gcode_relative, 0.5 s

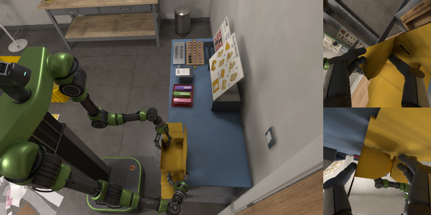R 589 -63 842, -17 86 -47, -89 -34 -30, 94, tips 0 -56 145, 12 55 146, -12 55 147. L 493 117 839, 5 -80 -59, 81 38 -44, 51, tips 0 35 146, 12 -33 147, -12 -33 147. Base. Camera 620 -424 2155, -10 54 -83, 100 4 -9

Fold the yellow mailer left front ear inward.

T1 G91 G1 X0.0 Y0.0 Z0.0 A0.0 B0.0 C0.0 S95.0
T2 G91 G1 X-8.1 Y-13.2 Z4.0 A0.5 B13.6 C7.3 S47.7
T2 M100 (thumb) 0.0 -1.7 -1.1
T2 M100 (middle) 0.0 0.4 -1.0
